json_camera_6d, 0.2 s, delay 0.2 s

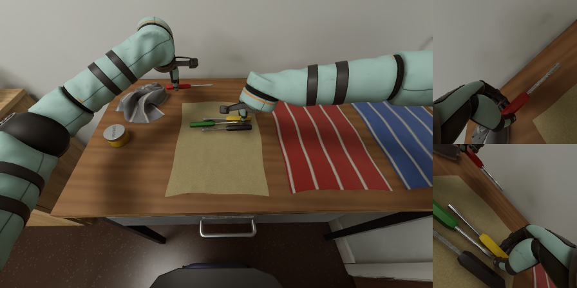R 85 -84 547, 0 59 81, 3 -81 59, 12, tips 14 29 104, 18 53 105, 4 54 105. L -134 -193 562, 0 59 81, 16 80 -58, 11, tips 13 -29 103, 17 -52 105, 4 -53 105. Base. Head 0 39. Camera 526, 0 -59 -81
{"right": {"position": [0.085, -0.084, 0.547], "rotation": [-1.000, -0.019, 0.017, 0.026, -0.810, 0.586], "gripper": 0.012, "thumb": [0.014, 0.029, 0.104], "index": [0.018, 0.053, 0.105], "middle": [0.004, 0.054, 0.105]}, "left": {"position": [-0.134, -0.193, 0.562], "rotation": [0.987, -0.127, 0.096, 0.159, 0.800, -0.578], "gripper": 0.011, "thumb": [0.013, -0.029, 0.103], "index": [0.017, -0.052, 0.105], "middle": [0.004, -0.053, 0.105]}, "base": [0.000, 0.000, 0.000], "head": [-0.002, 0.680]}

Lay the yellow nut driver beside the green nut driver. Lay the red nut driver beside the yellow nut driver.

{"right": {"position": [0.084, -0.084, 0.547], "rotation": [-1.000, -0.019, 0.017, 0.025, -0.810, 0.586], "gripper": 0.010, "thumb": [0.014, 0.028, 0.104], "index": [0.018, 0.054, 0.105], "middle": [0.004, 0.055, 0.105]}, "left": {"position": [-0.134, -0.193, 0.562], "rotation": [0.987, -0.128, 0.095, 0.159, 0.800, -0.578], "gripper": 0.000, "thumb": [0.015, -0.046, 0.096], "index": [0.017, -0.042, 0.101], "middle": [0.004, -0.048, 0.103]}, "base": [0.000, 0.000, 0.000], "head": [-0.003, 0.680]}
